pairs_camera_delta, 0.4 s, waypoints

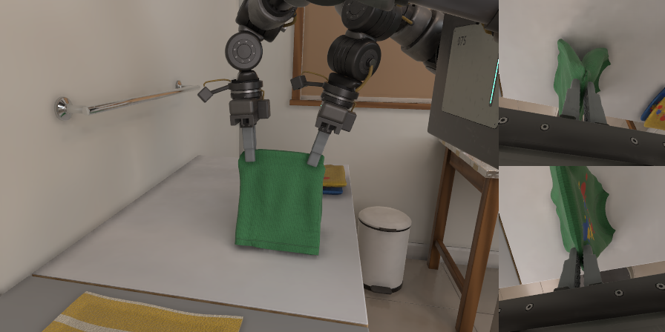R 131 -15 746, -29 89 34, 20 -28 94, 7. L 3 -24 772, 7 96 28, 21 -29 94, 8. Camera 384, 1 -96 -29

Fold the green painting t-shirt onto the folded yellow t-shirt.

R: position x=+1 y=-37 z=-9 rotation rx=+0.8 ry=+0.2 rz=-0.5 grip=-2 | L: position x=+1 y=-37 z=-8 rotation rx=+0.9 ry=-0.1 rz=+0.3 grip=-3
